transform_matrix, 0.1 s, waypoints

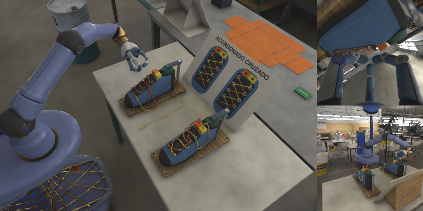R 598 80 162, 10 -94 -31, 45 -24 86, 12, tips 0 -14 133, 12 7 132, -12 7 132. Base. Camera 282 -612 856, 31 53 -79, 86 -51 0
matrix: 0.886 0.452 0.104 0.598 0.231 -0.237 -0.944 0.080 -0.402 0.860 -0.314 0.162; gripper: 0.012; thumb: 0.000 -0.014 0.133; index: 0.012 0.007 0.132; middle: -0.012 0.007 0.132
base: 0.000 0.000 0.000

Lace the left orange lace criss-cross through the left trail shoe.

matrix: 0.882 0.458 0.114 0.606 0.246 -0.240 -0.939 0.064 -0.403 0.856 -0.324 0.146; index: 0.011 0.007 0.132
